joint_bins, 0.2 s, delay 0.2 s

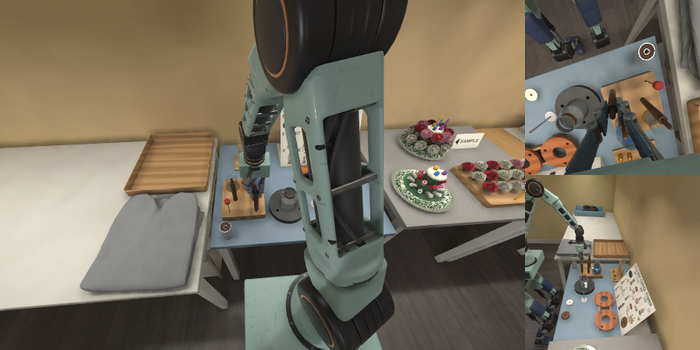R joints -25 23 -8 123 6 34 15, 407 124 174, 0 0 -100, 5 100 0, 19. Torso joints 350. Base. Camera -3 129 762, 64 -5 -76, -8 -100 0

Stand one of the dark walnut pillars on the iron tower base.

138 112 123 127 124 145 116 24 128 128 128 128
